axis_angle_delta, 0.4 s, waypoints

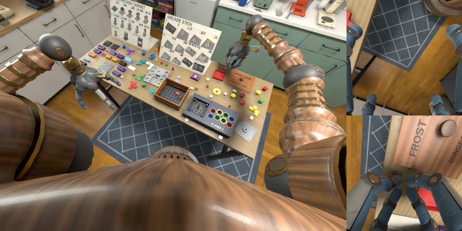R 856 -355 865, 1 -1 -100, -60 80 -1, 19, tips 0 -19 179, 19 1 179, 0 19 179, -19 -1 179. L 415 456 969, 0 0 -100, -64 -77 0, 195, tips 0 110 179, 110 0 179, 0 -110 179, -110 0 179. Base. Camera 85 18 1523, 41 4 -91, 11 -99 1

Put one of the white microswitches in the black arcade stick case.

right position: -5.6 -1.0 0.0; rotation: 0.02 0.01 -1.00 37.0; gripper: 2.0; thumb: 0.0 0.1 -0.1; index: 0.0 0.0 0.0; middle: 0.0 0.1 0.0; ring: 0.0 0.1 0.0
left position: 0.1 0.0 0.0; rotation: 0.93 0.36 -0.05 0.1
base: 0.0 0.0 0.0
